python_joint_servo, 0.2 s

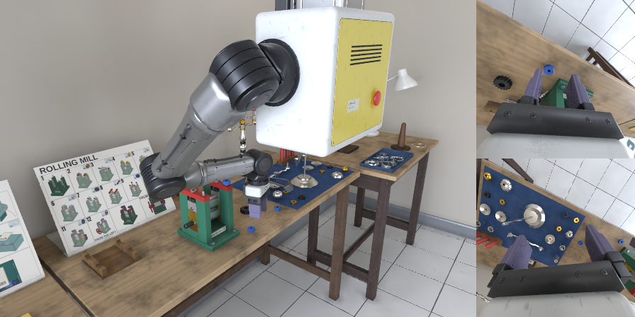R joints -42 121 12 125 96 -71 12, 327 -422 320, -31 -21 -93, -57 82 0, 94. L joints 47 7 -102 105 45 -87 122, 255 -71 95, 0 0 -100, -31 95 0, 43. Torso joints 488. Base. Camera -376 710 625, 64 -70 -32, -74 -67 -2
right.servo_j([-0.736, 2.108, 0.205, 2.181, 1.683, -1.238, 0.201])
right.gripper.move(0.094)
left.servo_j([0.823, 0.121, -1.775, 1.828, 0.784, -1.522, 2.121])
left.gripper.move(0.043)
torso.move(0.488)
base.move(0.000, 0.000, 0.000)

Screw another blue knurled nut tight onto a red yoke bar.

left.servo_j([0.782, 0.127, -1.737, 1.785, 0.746, -1.517, 2.222])
